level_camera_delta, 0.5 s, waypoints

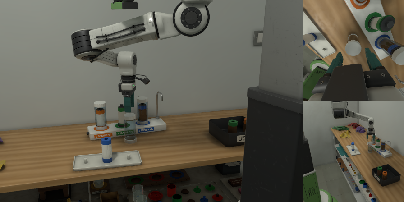R -111 438 1385, 0 100 0, 13 0 99, 72. Base. Camera 613, 0 28 96, 100 2 0

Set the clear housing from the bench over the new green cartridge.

R500568499500500500500 B500500500
